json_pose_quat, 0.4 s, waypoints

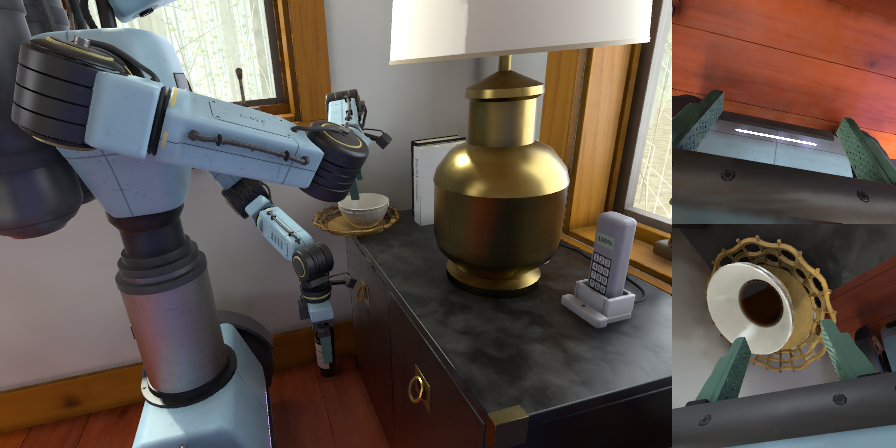R 442 175 679, 17 33 -93, -37 -85 -37, 69. L 293 19 362, 0 0 -100, 0 -100 0, 110. Camera 197 -754 955, 18 91 -36, 97 -23 -8
{"right": {"position": [0.442, 0.175, 0.679], "rotation": [0.182, -0.961, 0.202, -0.049], "gripper": 0.069}, "left": {"position": [0.293, 0.019, 0.362], "rotation": [0.000, 1.000, 0.000, 0.000], "gripper": 0.110}}

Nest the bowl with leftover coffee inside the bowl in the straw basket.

{"right": {"position": [0.435, 0.160, 0.722], "rotation": [0.182, -0.961, 0.203, -0.047], "gripper": 0.110}}
